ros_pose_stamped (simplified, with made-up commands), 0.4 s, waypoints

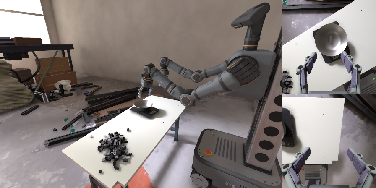R 641 -217 169, 0 0 -100, 0 -100 0, 106. L 648 111 168, 27 -15 -95, -50 -87 0, 76. Camera 113 950 553, 53 -77 -35, -83 -56 -2
right_pose: {position: {x: 0.6406, y: -0.2170, z: 0.1691}, orientation: {x: 1.000, y: 0.000, z: -0.001, w: 0.000}}
right_gripper: {position: 0.1059}
left_pose: {position: {x: 0.6476, y: 0.1107, z: 0.1680}, orientation: {x: 0.955, y: -0.253, z: 0.151, w: 0.040}}
left_gripper: {position: 0.0759}

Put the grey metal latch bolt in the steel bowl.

right_pose: {position: {x: 0.6407, y: -0.2169, z: 0.1689}, orientation: {x: 1.000, y: 0.000, z: -0.001, w: 0.001}}
left_pose: {position: {x: 0.6473, y: 0.1118, z: 0.1695}, orientation: {x: 0.954, y: -0.255, z: 0.150, w: 0.041}}
left_gripper: {position: 0.1058}
